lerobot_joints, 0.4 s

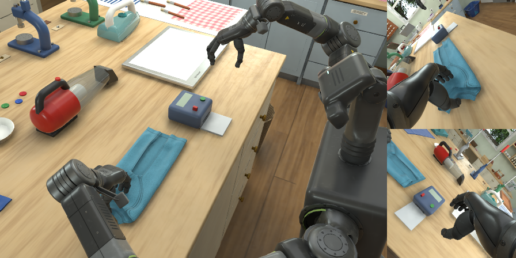R joints 149 67 -106 106 -78 78 -158, 481 -301 1072, 0 0 -100, 95 31 0, 65, tips 15 7 124, 21 87 126, 4 87 125, -12 88 122, -28 90 109. L joints 101 50 -80 78 123 -79 -60, 552 222 908, 0 -7 -100, -5 100 -7, 58, tips 15 -11 124, 21 -83 125, 4 -84 125, -12 -84 122, -27 -86 109. Torso joints 170. Camera 185 659 1649, 28 -70 -66, -90 -43 7
{"right_j1.pos": 148.7, "right_j2.pos": 66.8, "right_j3.pos": -106.1, "right_j4.pos": 105.6, "right_j5.pos": -77.9, "right_j6.pos": 77.8, "right_j7.pos": -157.8, "right_grip.pos": 68, "right_thumb_x.pos": 15.3, "right_thumb_y.pos": 6.6, "right_thumb_z.pos": 124.3, "right_index_x.pos": 21.0, "right_index_y.pos": 87.3, "right_index_z.pos": 125.5, "right_middle_x.pos": 3.7, "right_middle_y.pos": 87.0, "right_middle_z.pos": 125.2, "right_ring_x.pos": -12.5, "right_ring_y.pos": 87.9, "right_ring_z.pos": 121.9, "right_little_x.pos": -27.9, "right_little_y.pos": 89.8, "right_little_z.pos": 109.0, "left_j1.pos": 100.8, "left_j2.pos": 50.2, "left_j3.pos": -80.0, "left_j4.pos": 78.3, "left_j5.pos": 123.2, "left_j6.pos": -78.5, "left_j7.pos": -59.9, "left_grip.pos": 60, "left_thumb_x.pos": 14.7, "left_thumb_y.pos": -10.5, "left_thumb_z.pos": 124.1, "left_index_x.pos": 20.9, "left_index_y.pos": -83.2, "left_index_z.pos": 125.3, "left_middle_x.pos": 3.9, "left_middle_y.pos": -83.6, "left_middle_z.pos": 125.4, "left_ring_x.pos": -12.4, "left_ring_y.pos": -84.0, "left_ring_z.pos": 121.8, "left_little_x.pos": -27.4, "left_little_y.pos": -85.5, "left_little_z.pos": 109.0, "t1.pos": 170.4}

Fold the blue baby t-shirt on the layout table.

{"right_j1.pos": 148.7, "right_j2.pos": 66.8, "right_j3.pos": -106.1, "right_j4.pos": 105.6, "right_j5.pos": -77.9, "right_j6.pos": 77.8, "right_j7.pos": -157.8, "right_grip.pos": 68, "right_thumb_x.pos": 15.3, "right_thumb_y.pos": 6.6, "right_thumb_z.pos": 124.3, "right_index_x.pos": 21.0, "right_index_y.pos": 87.5, "right_index_z.pos": 125.5, "right_middle_x.pos": 3.8, "right_middle_y.pos": 87.1, "right_middle_z.pos": 125.2, "right_ring_x.pos": -12.4, "right_ring_y.pos": 88.1, "right_ring_z.pos": 121.9, "right_little_x.pos": -27.8, "right_little_y.pos": 89.8, "right_little_z.pos": 109.1, "left_j1.pos": 100.3, "left_j2.pos": 50.3, "left_j3.pos": -80.0, "left_j4.pos": 78.5, "left_j5.pos": 123.0, "left_j6.pos": -78.2, "left_j7.pos": -60.1, "left_grip.pos": 60, "left_thumb_x.pos": 14.7, "left_thumb_y.pos": -11.0, "left_thumb_z.pos": 124.6, "left_index_x.pos": 20.9, "left_index_y.pos": -83.1, "left_index_z.pos": 125.6, "left_middle_x.pos": 4.2, "left_middle_y.pos": -83.4, "left_middle_z.pos": 125.3, "left_ring_x.pos": -12.5, "left_ring_y.pos": -84.1, "left_ring_z.pos": 121.6, "left_little_x.pos": -27.3, "left_little_y.pos": -85.7, "left_little_z.pos": 109.0, "t1.pos": 170.4}
